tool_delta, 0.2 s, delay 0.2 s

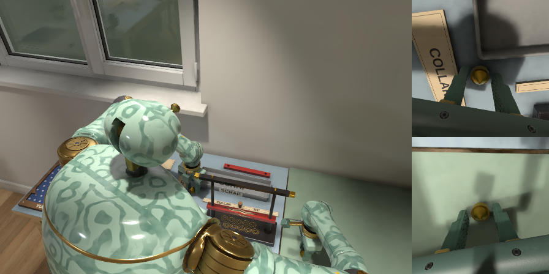R 327 1008 594, -1 100 -2, 3 2 100, 37. L -68 1010 890, -1 100 1, 81 1 -58, 36. Base. Camera 1032, -1 64 77, 100 1 0

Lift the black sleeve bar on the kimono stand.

R500499409 L500499429 B500500500
